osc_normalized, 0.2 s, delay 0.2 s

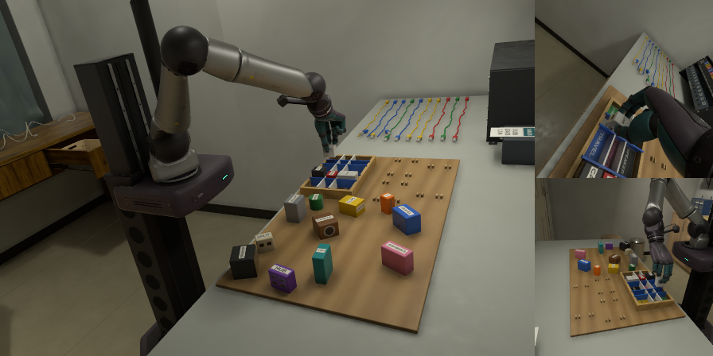R 417 284 877, 1 1 -100, -4 100 1, 19, tips 15 33 125, 21 67 127, 3 66 127, -10 40 66, -21 39 60. Base. Camera 861 -785 1300, -49 77 -40, 87 47 -17

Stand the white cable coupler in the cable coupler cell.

[0.000, 0.000, 0.000, 0.000, 0.000, 0.000, 0.91, 0.000, 0.000, 0.000, 0.000, 0.000, 0.000, 0.000, 0.000, 0.000, 0.000, 0.000, 0.000, 0.000, 0.000, 0.000, 0.000, 0.000, 0.000]
